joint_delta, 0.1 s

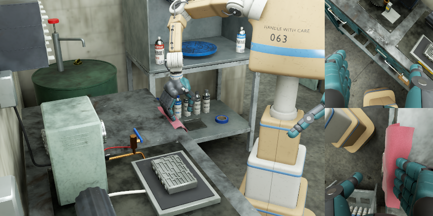R joints -44 71 122 61 -64 63, 143 -478 32, -6 6 -100, 71 -70 -9, 83, tips 0 -56 180, 43 53 184, 14 53 184, -14 53 184, -43 53 184. L joints 27 10 113 20 -103 108, 595 176 248, 53 -21 -82, -6 -98 21, 156, tips 0 97 180, 43 -93 183, 14 -93 183, -14 -93 183, -43 -93 183. Torso joints 677. Camera 1656 127 837, -82 -38 -44, -41 91 -2

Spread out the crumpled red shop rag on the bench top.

R506493488516495482501t500499500i500495501m500501500r500502501l500502501
